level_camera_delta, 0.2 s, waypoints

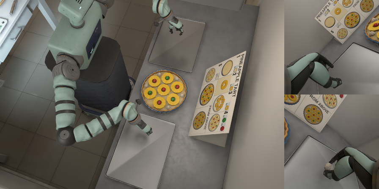R -91 1221 311, 0 100 -1, 74 0 -67, 10, tips 12 23 104, 13 56 105, 5 36 59. L 88 1158 864, -1 100 0, -95 -1 32, 24, tips 13 -14 105, 13 -65 106, 5 -37 62. Base. Camera 1293, -9 92 39, 100 9 0

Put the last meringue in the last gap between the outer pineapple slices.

R505500554500499500490t500503499i500497499m500500501 L500500500500500500501t501500500i500499500m500500500 B500500500
